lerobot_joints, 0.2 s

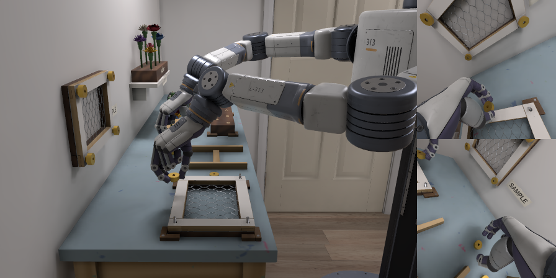R joints 83 60 -94 98 -116 50 -142, 612 -292 66, -1 0 -100, 98 18 -1, 42, tips 15 18 124, 24 75 126, 7 76 126, -10 40 66, -22 39 60. L joints 77 17 -83 79 44 -74 66, 672 22 74, 0 -1 -100, -100 -2 0, 18, tips 15 -28 124, 25 -59 125, 7 -62 126, -10 -41 57, -22 -41 51. Torso joints 638. Base. Camera 781 732 399, -25 -91 -32, -96 26 0
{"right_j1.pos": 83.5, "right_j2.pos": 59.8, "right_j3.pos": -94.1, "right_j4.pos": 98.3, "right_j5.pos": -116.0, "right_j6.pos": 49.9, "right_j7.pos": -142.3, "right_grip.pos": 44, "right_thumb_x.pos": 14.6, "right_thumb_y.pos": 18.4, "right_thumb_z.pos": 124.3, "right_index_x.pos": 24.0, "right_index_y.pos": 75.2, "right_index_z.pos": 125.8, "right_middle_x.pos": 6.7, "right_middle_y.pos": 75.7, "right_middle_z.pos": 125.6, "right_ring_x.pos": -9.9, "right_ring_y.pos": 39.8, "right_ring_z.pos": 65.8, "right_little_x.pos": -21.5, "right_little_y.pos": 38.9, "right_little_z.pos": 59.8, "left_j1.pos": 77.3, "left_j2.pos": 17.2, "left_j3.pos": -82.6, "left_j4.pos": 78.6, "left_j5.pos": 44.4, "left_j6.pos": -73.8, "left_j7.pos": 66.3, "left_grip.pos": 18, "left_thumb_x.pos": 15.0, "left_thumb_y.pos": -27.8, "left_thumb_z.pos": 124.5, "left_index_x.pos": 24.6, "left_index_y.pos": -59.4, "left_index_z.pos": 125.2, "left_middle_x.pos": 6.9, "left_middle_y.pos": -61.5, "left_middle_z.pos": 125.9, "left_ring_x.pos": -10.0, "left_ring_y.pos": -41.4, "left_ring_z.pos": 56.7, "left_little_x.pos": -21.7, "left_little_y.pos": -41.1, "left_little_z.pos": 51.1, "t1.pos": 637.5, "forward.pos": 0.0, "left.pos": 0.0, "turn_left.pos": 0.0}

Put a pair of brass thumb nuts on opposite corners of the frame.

{"right_j1.pos": 81.5, "right_j2.pos": 57.9, "right_j3.pos": -94.6, "right_j4.pos": 93.7, "right_j5.pos": -114.3, "right_j6.pos": 45.5, "right_j7.pos": -147.7, "right_grip.pos": 44, "right_thumb_x.pos": 14.7, "right_thumb_y.pos": 18.1, "right_thumb_z.pos": 124.3, "right_index_x.pos": 24.1, "right_index_y.pos": 75.4, "right_index_z.pos": 125.8, "right_middle_x.pos": 6.7, "right_middle_y.pos": 75.6, "right_middle_z.pos": 125.6, "right_ring_x.pos": -9.9, "right_ring_y.pos": 40.6, "right_ring_z.pos": 65.2, "right_little_x.pos": -21.7, "right_little_y.pos": 38.9, "right_little_z.pos": 59.5, "left_j1.pos": 77.4, "left_j2.pos": 21.3, "left_j3.pos": -82.3, "left_j4.pos": 79.4, "left_j5.pos": 42.7, "left_j6.pos": -78.2, "left_j7.pos": 72.8, "left_grip.pos": 3, "left_thumb_x.pos": 17.0, "left_thumb_y.pos": -47.6, "left_thumb_z.pos": 118.6, "left_index_x.pos": 22.6, "left_index_y.pos": -50.7, "left_index_z.pos": 122.2, "left_middle_x.pos": 6.2, "left_middle_y.pos": -51.4, "left_middle_z.pos": 121.8, "left_ring_x.pos": -9.9, "left_ring_y.pos": -42.3, "left_ring_z.pos": 55.7, "left_little_x.pos": -21.6, "left_little_y.pos": -42.1, "left_little_z.pos": 51.2, "t1.pos": 637.4, "forward.pos": -0.2, "left.pos": 0.1, "turn_left.pos": 0.0}
